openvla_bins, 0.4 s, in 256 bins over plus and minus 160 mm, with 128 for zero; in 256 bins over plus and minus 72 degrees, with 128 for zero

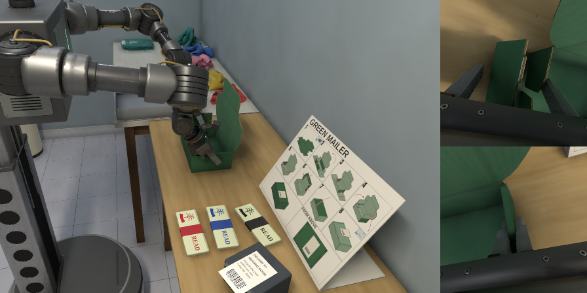R -11 49 1233, 54 63 56, 25 52 -82, 9. L -78 -92 1448, 38 83 40, 26 32 -91, 96. Base. Camera 1529, 5 -85 -52

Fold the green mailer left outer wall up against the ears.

128 128 128 128 128 128 1 138 124 110 128 129 127 223 128 128 128
